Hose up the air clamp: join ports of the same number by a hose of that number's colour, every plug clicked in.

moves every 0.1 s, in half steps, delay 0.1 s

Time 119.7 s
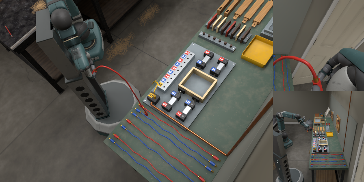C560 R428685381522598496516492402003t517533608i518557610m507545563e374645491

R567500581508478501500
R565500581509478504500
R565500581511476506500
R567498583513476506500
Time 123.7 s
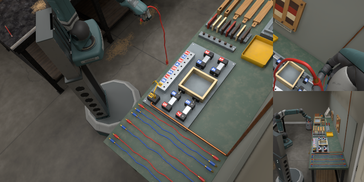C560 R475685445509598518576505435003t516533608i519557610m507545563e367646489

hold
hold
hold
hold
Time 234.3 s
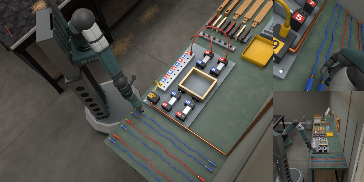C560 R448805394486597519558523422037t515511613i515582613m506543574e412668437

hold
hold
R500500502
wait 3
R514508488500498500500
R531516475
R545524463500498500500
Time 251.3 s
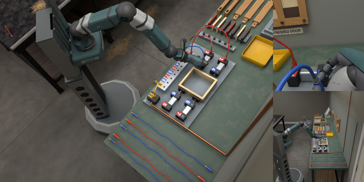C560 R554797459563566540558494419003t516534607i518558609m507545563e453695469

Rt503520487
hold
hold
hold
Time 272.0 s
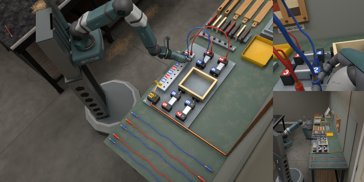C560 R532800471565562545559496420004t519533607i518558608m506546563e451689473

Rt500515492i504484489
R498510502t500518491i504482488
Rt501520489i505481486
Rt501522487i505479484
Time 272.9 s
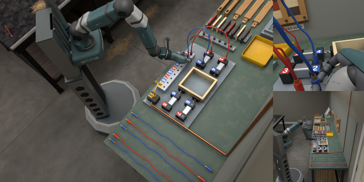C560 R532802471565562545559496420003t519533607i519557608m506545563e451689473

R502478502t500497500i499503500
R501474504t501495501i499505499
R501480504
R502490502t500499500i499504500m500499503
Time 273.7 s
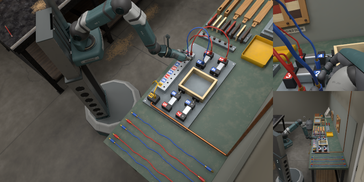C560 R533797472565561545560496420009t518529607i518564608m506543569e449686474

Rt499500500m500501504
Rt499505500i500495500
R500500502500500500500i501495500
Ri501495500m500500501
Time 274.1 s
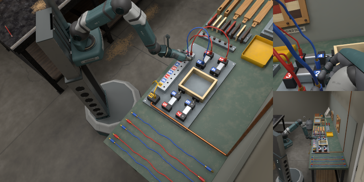C560 R533797472565561545560496420007t517532607i518562608m506543574e449686474

Ri500495500
Rt500501500i500495500
Rt500497500i500495500
Ri501495500
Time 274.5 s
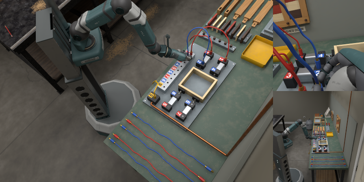C560 R533797472565561545560496420000t517535607i518557608m506543574e449686474

Rt501504497i501495497m500500499
R502502500t501512494i502490493m500500497
R502506502t502517491i503486489
R500514502t502517491i503485490m500500497
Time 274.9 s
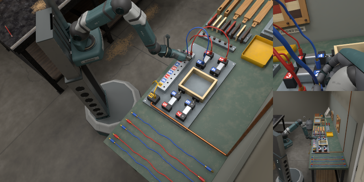C560 R533797472565561545560496420000t518534606i519555608m506543572e449686474

R500522502500500500500t502517491m500500497
R500530502m500500497
R497534504m500500497
R495534503
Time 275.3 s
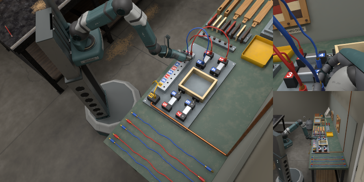C560 R533799472565560545560495420000t519537604i520554607m506543569e451689474

Rm500500497
hold
hold
Rm500500497
R496520501t501512495i502487493m500500499
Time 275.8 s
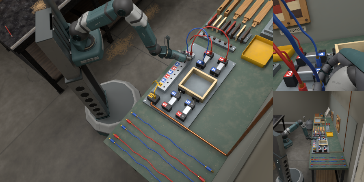C560 R533799472566560545560495420000t519537604i520554606m506543566e451689474

R500508500500500500500t499504499i500497498m500500503
R493498493500502498500t499494502i499509500m500501507
R477490482502504500500t499490504i498513501m500501508
R459470481503506505500t499488504i498513501m500500506
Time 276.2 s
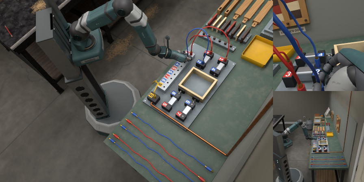C560 R531798470566560545559495419005t518532606i519561607m506544570e450687473

R447446491504504511500t499493501i498507501m500500504
R444428504505502517500
R443418514508502522500t500500499
R444424531508498524500
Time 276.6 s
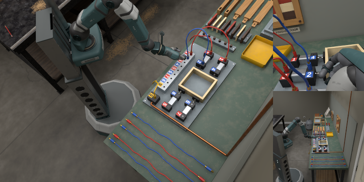C560 R519784470560565545556506417016t517526607i517568608m506544574e436669474

R449440556508492526500t500501500
R461468581506488523500
R477498595505484517500
R492524600504480511500
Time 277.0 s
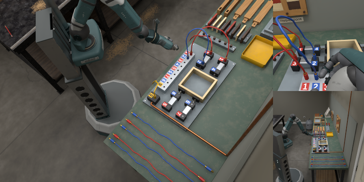C560 R510777485546572553561518423015t517526607i517568608m506544574e424659481

R500538602503480507500
R503544600503480505500
R505546598501480504500
R506552594502482502500
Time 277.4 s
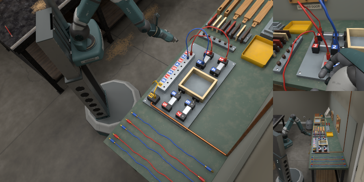C560 R510784504535573559569522431015t517526607i517568608m506544574e429663487

R505560588502484500500
R505572578502486500500
R505584566502488498500
R505592550503492496500
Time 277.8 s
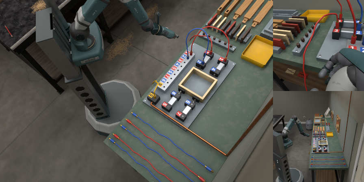C560 R511802524527572564578523441015t517526607i517568608m506544574e442677499

R505598531503496494500
R503604515503498492500
R504606503504500491500
R505606495502502490500
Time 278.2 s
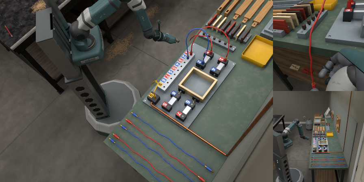C560 R512824529529569566580520443015t517527607i517568608m506544574e453698504

R505606493502502490500
R505606493502502490500
R506606491502502490500
R506602491502502490500
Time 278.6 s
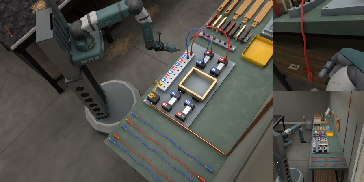C560 R513844528534566567581516443015t517527607i517568608m506544574e459717505

R504594491503502492500
R504578491501502494500
R503558492501502494500
R503534494
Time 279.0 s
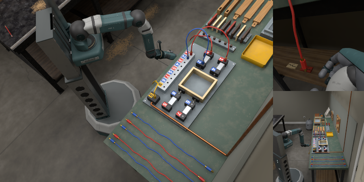C560 R514865527538563567581512443015t517527607i517568608m506544574e459743504

R501512496
R501502496
hold
hold
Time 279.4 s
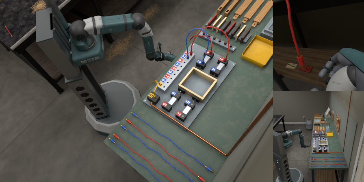C560 R514866526539563567581512442015t517527607i517568608m506544574e459745504

hold
R518500499
R539500499498500498500
R557502498496500497500
R567502498496500499500
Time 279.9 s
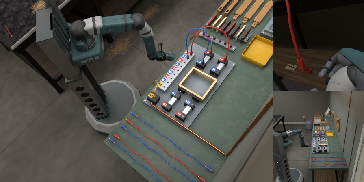C560 R520867526540563567581510442015t517527607i517568608m506544574e459747502

R565502501496500499500
R555500508496498497500
R540498517
R526498523498496500500
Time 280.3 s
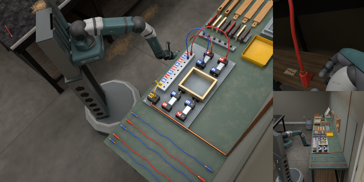C560 R532867527540564565581508442015t517527607i517568608m506544574e458750502

R519498522
R515500519500498500500
R508500512
hold
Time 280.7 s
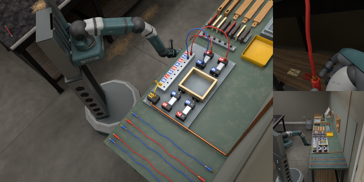C560 R537867532538565566583508445015t517527607i517568608m506544574e457753503

hold
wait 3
Rt500504500i500495500
hold
hold
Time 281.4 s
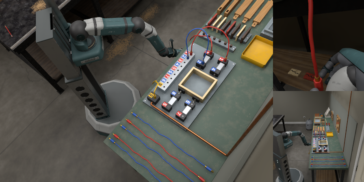C560 R537867532538565566583508445012t517528607i517566608m506544574e457753503

Rt500502500i501495500
Rt500502500i501495500
Rt500498500i501495500
Rt500496500i500495500
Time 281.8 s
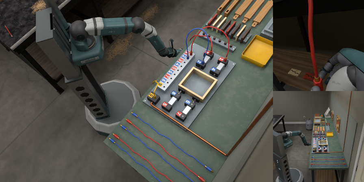C560 R537867532538565566583508445006t517531607i518560608m506544574e457753503

Rt500500499i500499499
Rt500504498i500498498m500500498
Rt501507497i501497497m500500497
hold
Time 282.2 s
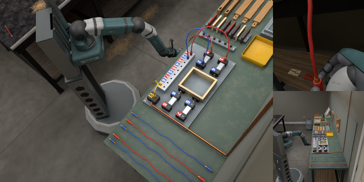C560 R537867532538565566583508445005t517531606i518558607m507544573e457753503

Rt501505498i501495498m500500497
Rt500504499m500500497
Rm500500497
Ri501494498m500500497
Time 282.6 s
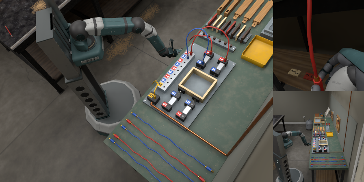C560 R537867532538565566583508445003t518533606i519558607m507544569e457753503

Rm500500497
Rt499506497i501492497m500500497
R502500500t500513493i502487492m500500497
R502496500t501520487i504481486
R495476505498498502500t502520487m500501498
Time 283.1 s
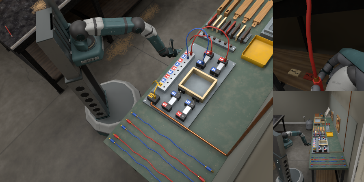C560 R537867532538565566583508445002t518533606i521557607m507544565e457753503

R488452512495496505500t503521487i502480486
R481426517492492509500t503520488i503479486
R478408521492490509500m500500499
R478398522490490508500
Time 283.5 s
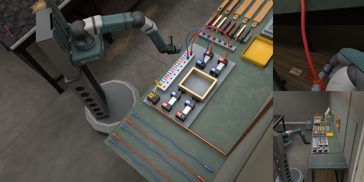C560 R534854535533569565585509448002t518534606i519557608m507545564e459733506

R478394519490490508500
R480390511491492506500
R483392503491492505500
R489392494491494503500
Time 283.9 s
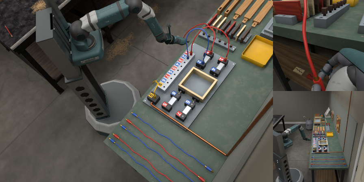C560 R530834537526574562587510452002t518534606i519557608m507545563e458714507

R492392488492494501500
R493392483492496499500
R496394479492496497500
R496394479492496497500
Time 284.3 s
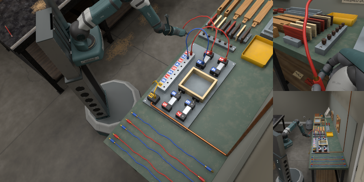C560 R528811534524578558589507455002t518535606i519557608m507545563e450691504

R496394479492496499500
R496394479492496499500
R496396477492496497500
R493398468492498497500
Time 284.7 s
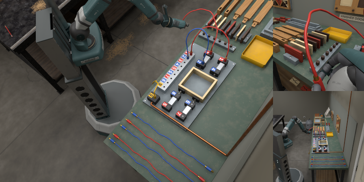C560 R527788529524581554590503457002t518535606i519557608m507545563e439674499

R489404457492500497500
R486418441495506495500
R483434424497510495500
R478460409499516496500
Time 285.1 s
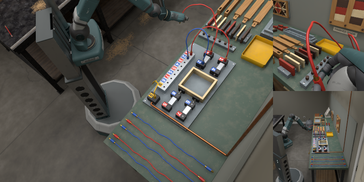C560 R524765517528582550589497455002t518535606i519557608m507545563e423659491

R475482400501520496500
R476500396503522496500
R478514395503524494500t502520488i505479484
R484528396505524493500
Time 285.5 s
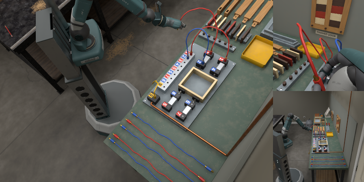C560 R519762495538581546581495442002t518535606i519557608m507545563e418656484

R494540397505526493500
R510556408506524491500
R524570421506520487500
R534576435506518487500
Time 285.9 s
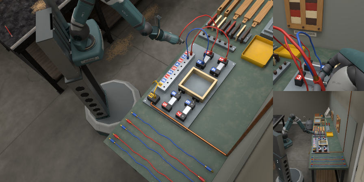C560 R520772475551576541569493428002t518535606i518557608m507545563e429663477

R534574447508516489500
R525566464510512490500
R514556476510510492500
R507546485511508496500
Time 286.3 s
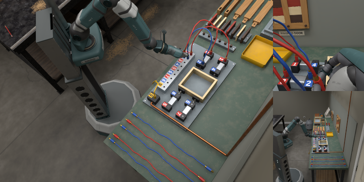C560 R527787466561568540561493421002t518535606i518557608m507545563e442676472

R501540492511508498500
R498536498511506498500
R498530500509506497500
R500516498
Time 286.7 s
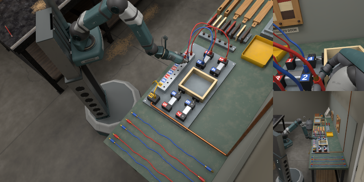C560 R527795465564564542556497417002t518535606i518557608m507545563e446682471

R500506498
hold
Rt502519489
hold
hold
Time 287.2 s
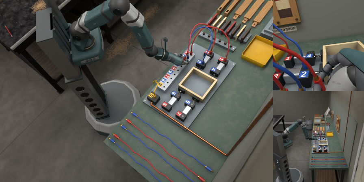C560 R527797464565563542555498417002t518535605i518557608m507545563e447684470

hold
R502500502502502488500
R503502505504504478500
R503506505504504476500
R501504504504502478500
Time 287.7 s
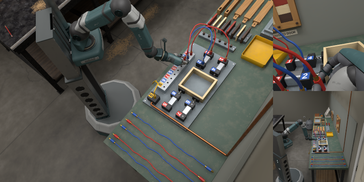C560 R528797465572555542554494416002t518535605i518557608m507545563e450689470

R500502502502502486500
R500504500
R500508500
R500512500
